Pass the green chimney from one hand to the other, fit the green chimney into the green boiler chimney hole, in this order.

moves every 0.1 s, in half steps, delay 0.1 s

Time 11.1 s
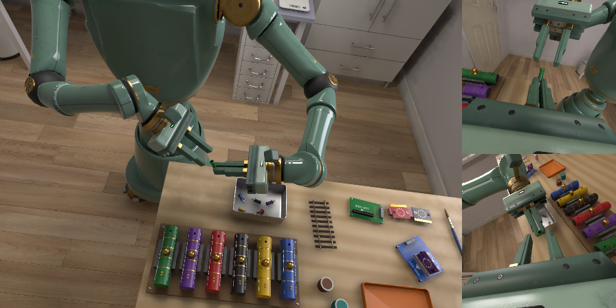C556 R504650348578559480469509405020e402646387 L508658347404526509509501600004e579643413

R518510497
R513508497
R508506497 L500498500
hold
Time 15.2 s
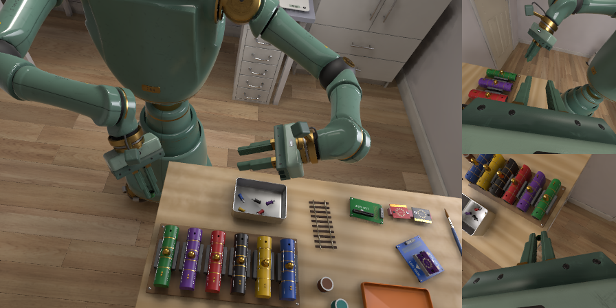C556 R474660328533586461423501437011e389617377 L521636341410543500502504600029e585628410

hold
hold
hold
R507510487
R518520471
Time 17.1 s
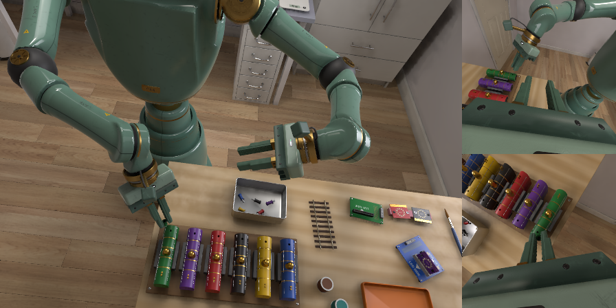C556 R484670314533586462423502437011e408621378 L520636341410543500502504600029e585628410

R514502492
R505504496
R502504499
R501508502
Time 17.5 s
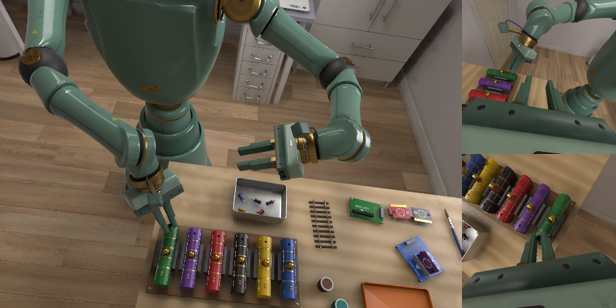C556 R486671312533586461423502437011e411621379 L520636341410543500502504600029e585628410

R501508502
R498508501
R498508501
R498506501
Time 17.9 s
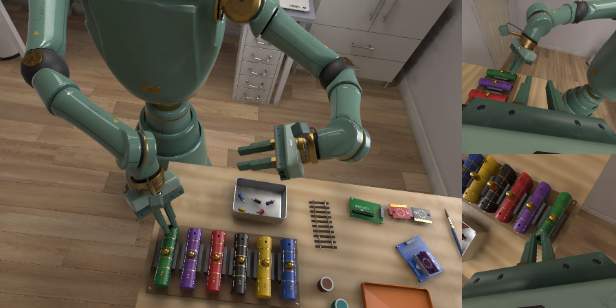C556 R486673313534586461423502437011e411623379 L520636341410543500502504600029e585628410

hold
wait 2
R500502500
R500506500
R500506500
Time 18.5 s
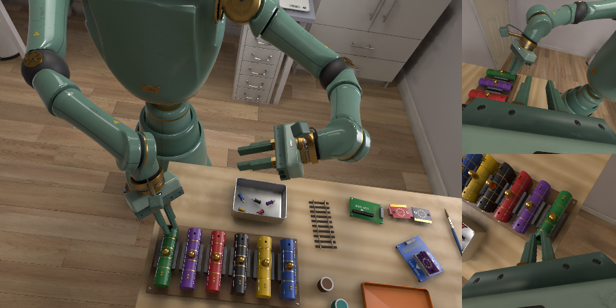C556 R486674312533586461423502437011e412623379 L520636341410543500502504600029e585628410

R500506503
hold
hold
hold
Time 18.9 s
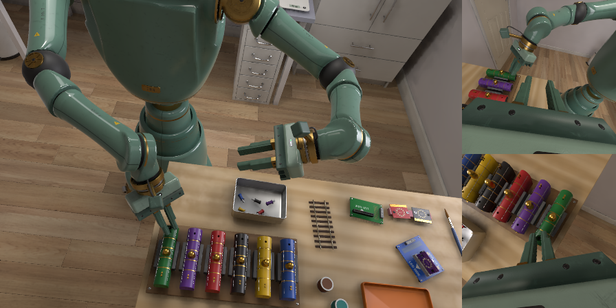C556 R486675312534586461423501437011e411623379 L520636341410543500502504600029e585628410

R498502501
R498500501501500502520
hold
hold
hold
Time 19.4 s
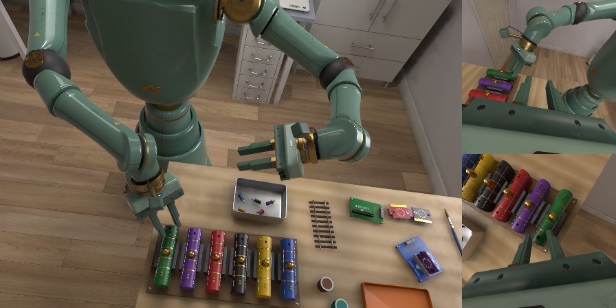C556 R486675312533586461423501437031e412623379 L520636341410543500502504600029e585628410

R501496502
R501488502
R500478503
R490460510
R482444522
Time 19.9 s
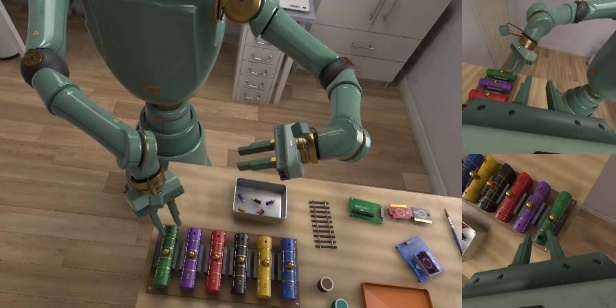C556 R486670313533586461423501437031e410621378 L521636341410543500502504600029e585628410

R470440533
R465446540
R468456537
R476468528
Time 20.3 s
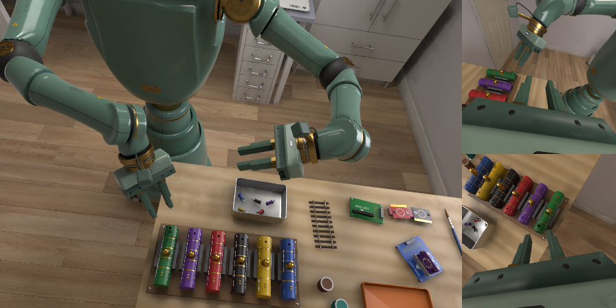C556 R480659320533586461423501437031e398615376 L520636341410543500502504600029e585628410

R489482516
R496494505
hold
hold
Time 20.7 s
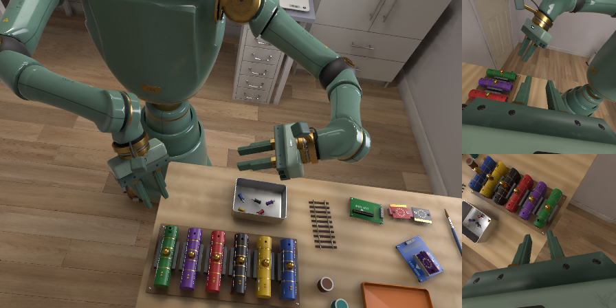C556 R478657322533586461423501437031e396614376 L521636341410543500502504600029e585628410

hold
hold
hold
hold
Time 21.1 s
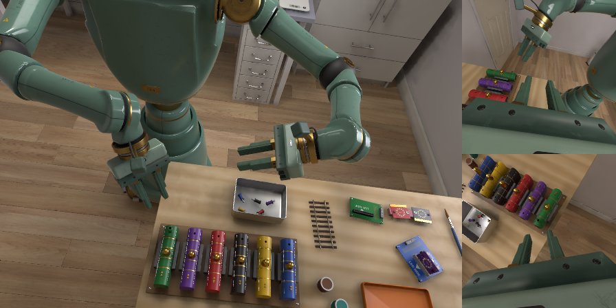C556 R478657322533586461423501437031e396614376 L520636341410543500502504600029e585628410

hold
hold
hold
hold
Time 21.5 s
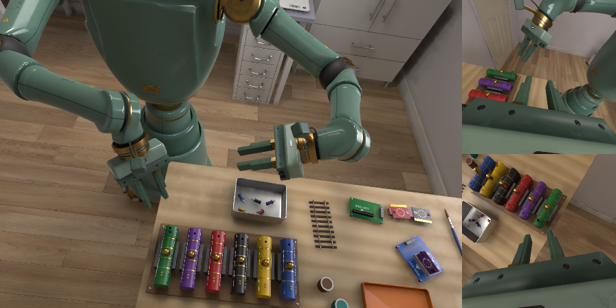C556 R478657322533586461423501437031e396614376 L520636341410543500502504600029e585628410

done
